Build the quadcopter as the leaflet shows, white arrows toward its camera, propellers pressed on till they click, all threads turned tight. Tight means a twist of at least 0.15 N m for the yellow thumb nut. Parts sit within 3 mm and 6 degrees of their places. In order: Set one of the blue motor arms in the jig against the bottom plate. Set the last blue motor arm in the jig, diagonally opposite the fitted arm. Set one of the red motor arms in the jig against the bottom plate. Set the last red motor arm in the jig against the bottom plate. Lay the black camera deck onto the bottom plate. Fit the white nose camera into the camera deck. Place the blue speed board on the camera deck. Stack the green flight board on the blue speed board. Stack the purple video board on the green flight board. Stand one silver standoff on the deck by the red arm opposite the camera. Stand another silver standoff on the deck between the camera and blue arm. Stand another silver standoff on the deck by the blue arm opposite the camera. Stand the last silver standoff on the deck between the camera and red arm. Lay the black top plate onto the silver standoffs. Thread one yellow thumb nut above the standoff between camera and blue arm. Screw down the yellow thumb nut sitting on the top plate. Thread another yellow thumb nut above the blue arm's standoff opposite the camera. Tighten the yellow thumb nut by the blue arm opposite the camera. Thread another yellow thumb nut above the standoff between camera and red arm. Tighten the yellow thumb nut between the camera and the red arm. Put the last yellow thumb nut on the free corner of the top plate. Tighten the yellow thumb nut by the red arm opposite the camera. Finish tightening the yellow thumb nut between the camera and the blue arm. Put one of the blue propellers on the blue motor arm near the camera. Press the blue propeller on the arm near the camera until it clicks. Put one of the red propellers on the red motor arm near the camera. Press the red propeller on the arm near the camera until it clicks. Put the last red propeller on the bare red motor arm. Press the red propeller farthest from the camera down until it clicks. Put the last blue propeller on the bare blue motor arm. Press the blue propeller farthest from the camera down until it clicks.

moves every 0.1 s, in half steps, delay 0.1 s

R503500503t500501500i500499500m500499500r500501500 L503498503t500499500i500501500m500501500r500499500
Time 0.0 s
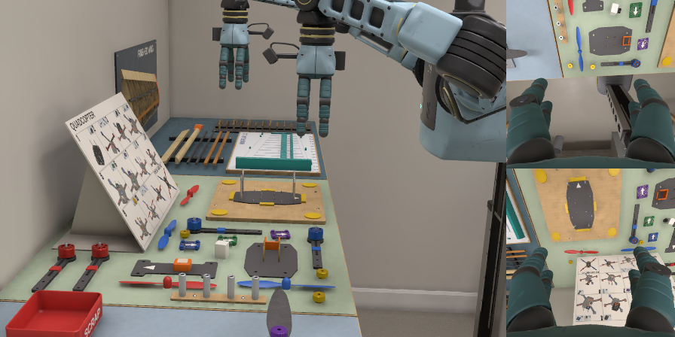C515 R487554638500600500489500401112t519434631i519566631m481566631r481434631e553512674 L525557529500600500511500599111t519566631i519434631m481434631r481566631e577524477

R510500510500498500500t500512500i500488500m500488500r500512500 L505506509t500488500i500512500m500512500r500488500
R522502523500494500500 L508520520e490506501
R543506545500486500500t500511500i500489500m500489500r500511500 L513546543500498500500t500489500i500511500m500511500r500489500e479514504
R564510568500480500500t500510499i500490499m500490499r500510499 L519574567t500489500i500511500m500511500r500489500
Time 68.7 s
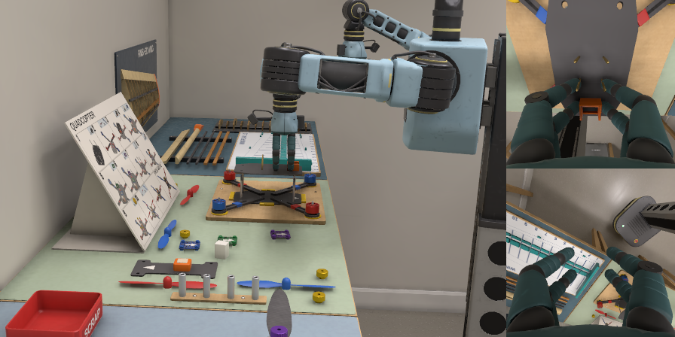C515 R571568738500600500545500411042t519471631i519529631m481529631r481471631e641546739 L518607645500600499504501600025t518521630i519479631m481479631r481521631e514540570

hold
L501500499503500500500
L500502497
L500508497
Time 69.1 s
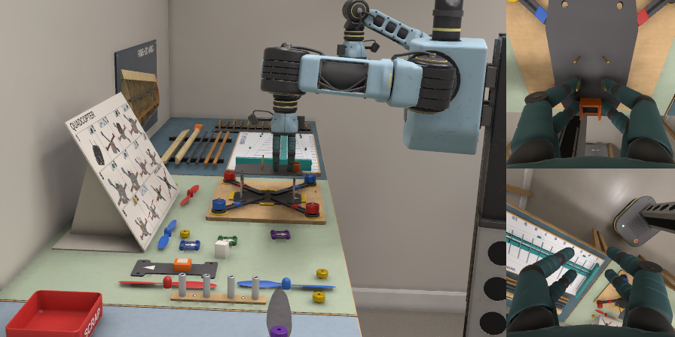C515 R571569738500600500545500411042t519471631i519529631m481529631r481471631e641546739 L518607646500600499504501600025t518521630i519479631m481479631r481521631e514541570

L502514496
L502520496
L503524497
L501528499
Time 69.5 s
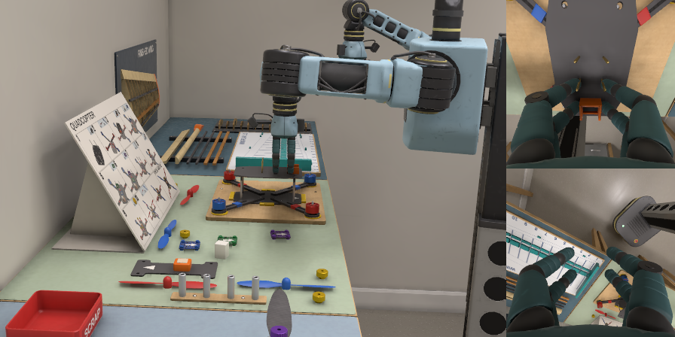C515 R571569738500600500545500411042t519471631i519529631m481529631r481471631e641546739 L518609645500600500504500600025t518521630i519479631m481479631r481521631e514542570

L501534499
L501542499
L501548499
L501544499
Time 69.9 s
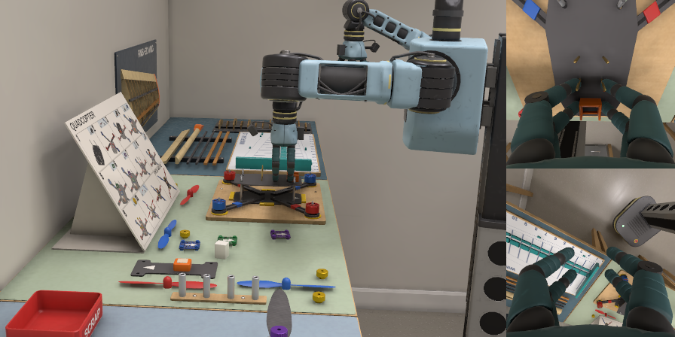C515 R571569738500600500545500411042t519471631i519529631m481529631r481471631e641546739 L518616645500600500504500600025t518521630i519479631m481479631r481521631e514545571

L501536499
L501528499
L501520499
hold
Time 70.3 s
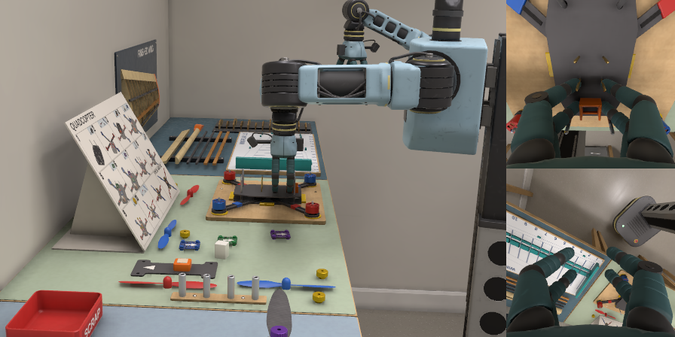C515 R571569738500600500545500411042t519471631i519529631m481529631r481471631e641546739 L518622645500600500504500600025t518521630i519479631m481479631r481521631e514548571

hold
hold
L501500499
hold
Lt500487496r500477490
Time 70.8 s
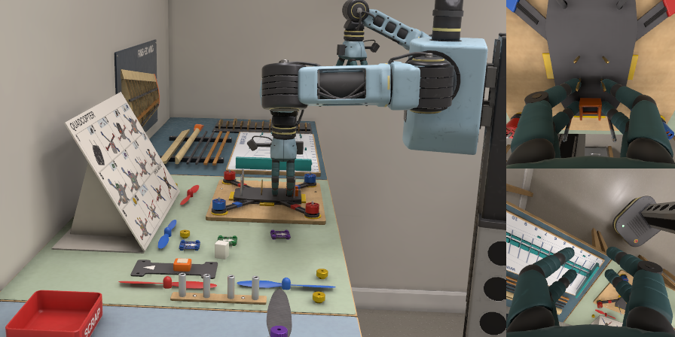C515 R571569738500600500545500411042t519471631i519529631m481529631r481471631e641546739 L518623645500600500504500600026t518521630i519479631m481479631r481521631e514548572

Lt500493498i500512496m500512496r500488496
L501496499t501500500i500499500m500499500r500500501
Lt500502500i500498500m500498500r500502500
L501494499t500504500i500496500m500496500r500504500
L503488497t500508500i500492500m500493500r500509500
L502476496t500508501i500491500m500492500
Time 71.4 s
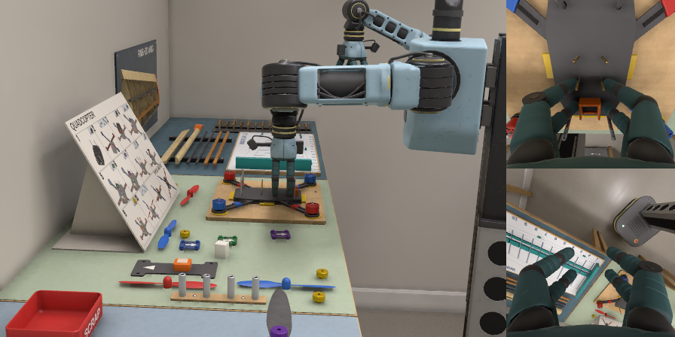C515 R571569738500600500545500411042t519471631i519529631m481529631r481471631e641546739 L518622646500600500504500600035t518525630i519474631m481474631r481525631e514548571

L502472496t500505501i500494500m500494500
Li500498500m500497500
hold
hold
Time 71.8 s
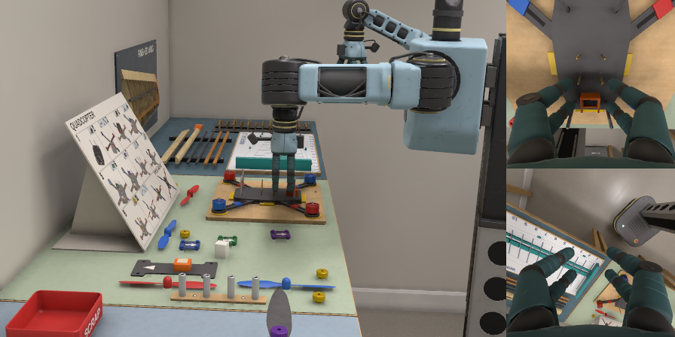C515 R571569738500600500545500411042t519471631i519529631m481529631r481471631e641546739 L518619645500600500504500600045t519531631i519469631m481469631r481531631e514546571

L501498499
Lt500501500
L501496499t500499500r500499500
L500484494t500495499i500507499m500507499r500492499
L498466489t500497500i500503500m500503500r500497500
L488446461500494500500t500494499i500510498m500510499r500490498
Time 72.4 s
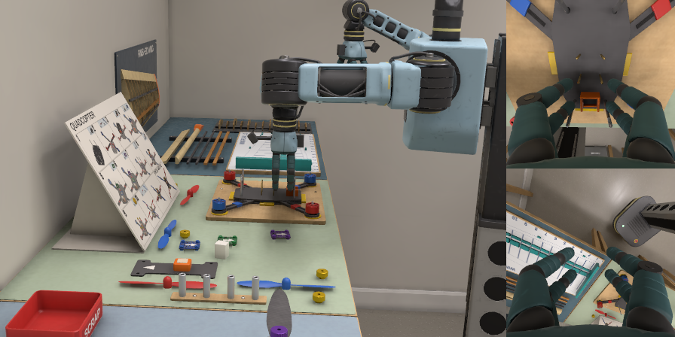C515 R571569738500600500545500411042t519471631i519529631m481529631r481471631e641546739 L518617645500600500504500600040t519528631i519471631m481471631r481528631e514545570

L478434430500488500500t500501500i500499500m500500501r500501500
L465446390500480500500
L456470360500474500500
L451492343500470500500i500498501
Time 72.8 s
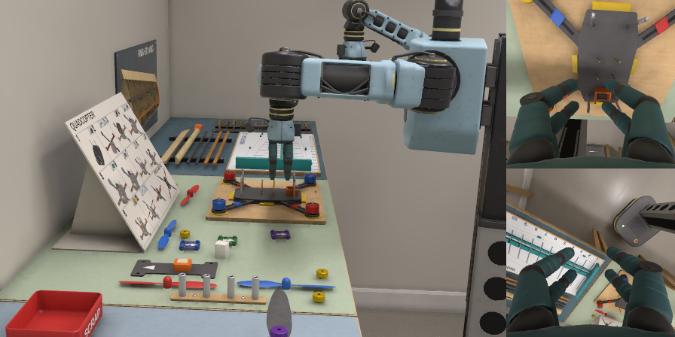C515 R571569738500600500545500411042t519471631i519529631m481529631r481471631e641546739 L513608634500600500497500600038t519528631i519473630m481474631r481526631e514541554

L448504337500470500500e537496358
L450508336497470500500
L450510336497470500500
L450510336499468499500
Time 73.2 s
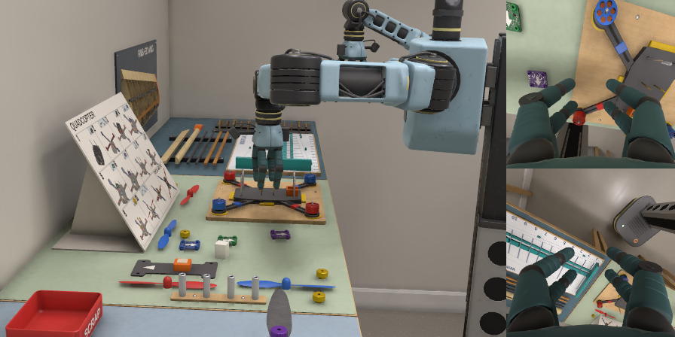C515 R571568738500600500545500411042t519471631i519529631m481529631r481471631e641546739 L504608607500600501480499598040t519528631i519472631m481473631r481528631e521541530

L448510334499468499500
L448510334500470500500
L448512334499470501500
L451514343497472500500
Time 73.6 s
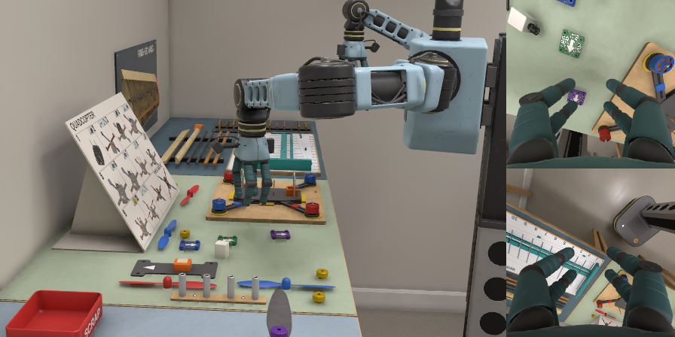C515 R571568738500600500545500411042t519471631i519529631m481529631r481471631e641546739 L496610581500600501463499593040t519528631i519472631m481473631r481528631e534543512

L458516359497474500500
L468520393497480500500
L481524430499486501500
L491518464
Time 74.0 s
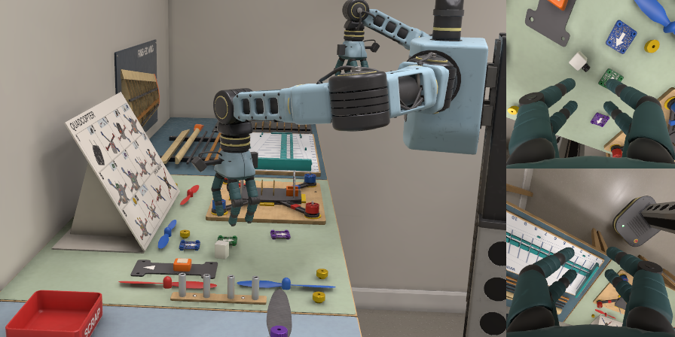C515 R571568738500600500545500411042t519471631i519529631m481529631r481471631e641546739 L489613559500600501450499587040t519528631i519472631m481473631r481528631e542545505

L496510484
hold
hold
hold
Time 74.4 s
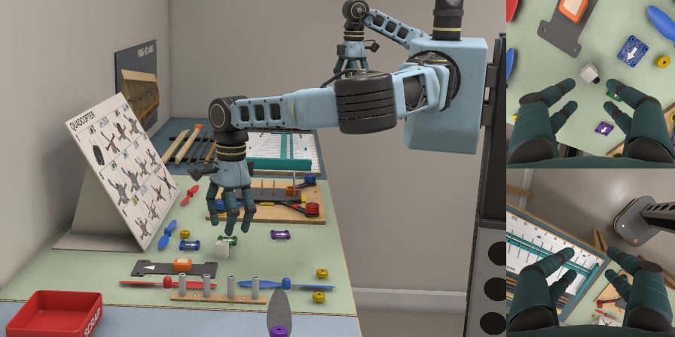C515 R571568738500600500545500411042t519471631i519529631m481529631r481471631e641546739 L487615556500600501449499586040t519528631i519472631m481473631r481528631e543545505

L504504499499498499500
L506510497
L504520496
L503526497
L501532499
